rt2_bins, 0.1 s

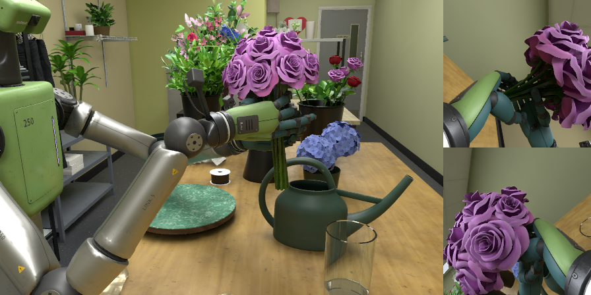R 654 -84 404, 32 93 15, 94 -33 1, 39, tips 12 25 127, 25 82 128, 2 74 123, -16 134 108, -35 118 92. L 658 -104 364, 0 -94 35, -99 -3 -10, 69, tips 11 -8 124, 22 -95 125, 4 -89 126, -12 -92 123, -25 -86 109. Camera 578 -861 512, -3 96 -26, 100 3 -2

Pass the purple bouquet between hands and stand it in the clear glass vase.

0 128 128 128 128 128 128 191 128 128 128 128 128 128 128 128 128 128 128 128 128 128 128 128 128 128 128 128 128 63 128 128 128 128 128 128 128 128 128 128 128 128 128 128 128
